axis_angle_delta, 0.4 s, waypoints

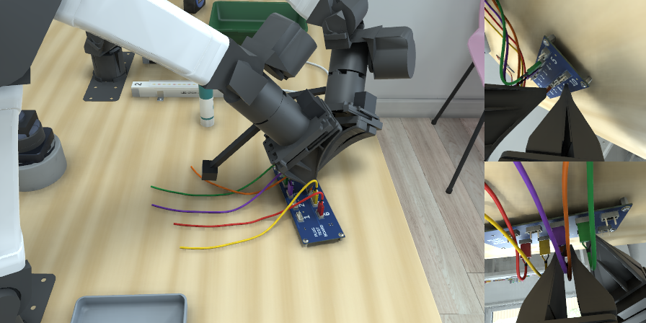R 426 -58 37, 67 12 -73, -20 98 -2, 12. L 439 -18 21, -16 -74 -66, 73 36 -58, 0. Camera 329 -578 514, 1 76 -65, 100 0 1

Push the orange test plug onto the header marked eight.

right position: 0.0 0.0 -0.6; rotation: 0.87 0.46 0.19 0.2; gripper: 0.8
left position: 0.0 0.0 0.0; rotation: 0.35 0.87 0.36 0.1
